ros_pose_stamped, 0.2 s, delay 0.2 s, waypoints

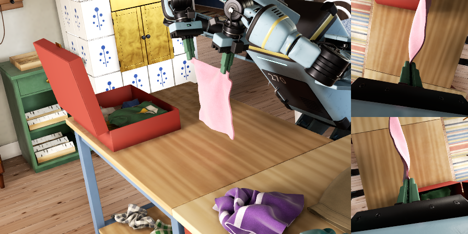R 502 -52 303, 14 37 -92, 99 0 15, 2. L 501 156 298, 13 -27 -95, -99 0 -14, 3. Base. Camera 1375 1458 791, -43 -82 -38, -86 50 -11
right_pose: {position: {x: 0.5018, y: -0.0524, z: 0.3030}, orientation: {x: -0.682, y: -0.703, z: -0.184, w: 0.082}}
right_gripper: {position: 0.0025}
left_pose: {position: {x: 0.5009, y: 0.1558, z: 0.2983}, orientation: {x: 0.692, y: -0.706, z: 0.144, w: 0.047}}
left_gripper: {position: 0.0028}
base: {forward: 0.0000, left: 0.0000, turn_left: 0.000}

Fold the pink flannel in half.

right_pose: {position: {x: 0.5077, y: -0.0523, z: 0.2666}, orientation: {x: -0.682, y: -0.703, z: -0.184, w: 0.082}}
right_gripper: {position: 0.0003}
left_pose: {position: {x: 0.5059, y: 0.1627, z: 0.2525}, orientation: {x: 0.692, y: -0.706, z: 0.144, w: 0.047}}
left_gripper: {position: 0.0011}
base: {forward: 0.0000, left: -0.0002, turn_left: 0.000}
